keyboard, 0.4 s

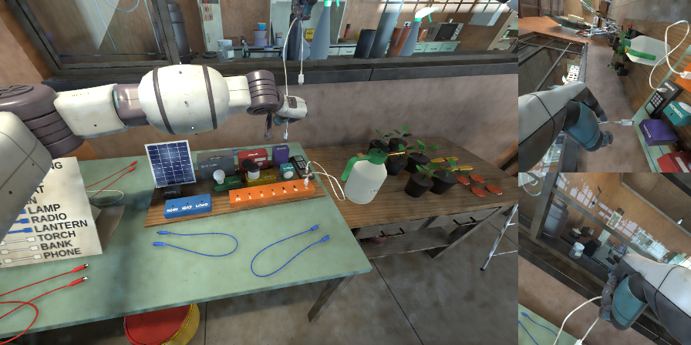R 119 24 724, -6 95 29, -20 -30 93, 0, tips 24 49 134, 28 65 136, 9 56 79. L 96 314 645, -10 69 71, -96 12 -26, 11, tips 21 -36 153, 23 -80 155, 9 -54 93. Base. Camera 575, 0 66 75, 100 0 0

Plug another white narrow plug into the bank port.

R> r1 L> a4 f17 w25
